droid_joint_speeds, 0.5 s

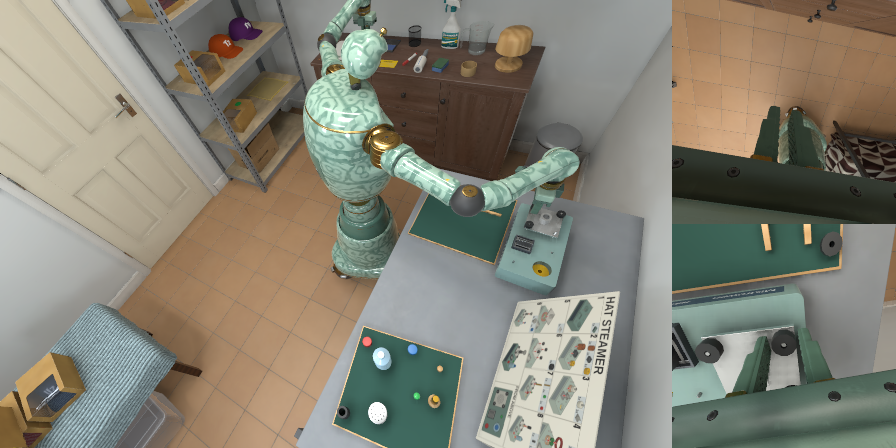R joints 91 74 -83 79 -127 109 -165, 471 -534 107, 0 0 -100, 70 71 0, 31. L joints 75 84 -41 70 142 -154 -95, 364 659 233, -1 0 -100, 62 -78 -1, 11. Torso joints 327. Base. Camera -218 -971 1072, 4 58 -81, 92 -33 -19

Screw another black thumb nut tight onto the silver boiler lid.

[0.00, 0.01, 0.00, 0.01, 0.00, 0.00, 0.01, 0.81, 0.00, 0.00, 0.00, 0.00, 0.00, 0.00, 0.00, 0.90, 0.000, 0.000, 0.000, 0.000]
